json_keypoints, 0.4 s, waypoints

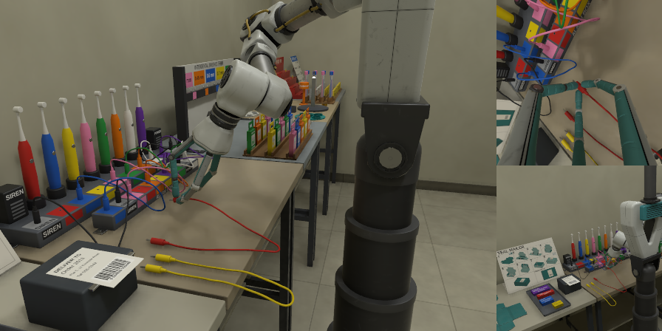R 423 -74 60, 52 -1 -86, -86 0 -52, 9, tips 0 -9 198, 11 5 199, -11 5 199. Base. Camera 45 644 391, 28 -91 -31, -96 -29 -1
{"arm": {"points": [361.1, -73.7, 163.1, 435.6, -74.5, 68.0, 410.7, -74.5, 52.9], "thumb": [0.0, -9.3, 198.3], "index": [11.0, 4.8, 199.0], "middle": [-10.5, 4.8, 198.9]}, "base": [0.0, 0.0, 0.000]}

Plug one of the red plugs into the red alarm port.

{"arm": {"points": [405.9, -119.2, 165.8, 486.6, -120.6, 76.5, 470.7, -120.5, 64.4], "thumb": [0.0, -7.0, 197.5], "index": [4.3, 2.3, 196.5], "middle": [-3.8, 2.5, 196.3]}, "base": [-0.1, -0.4, 0.000]}
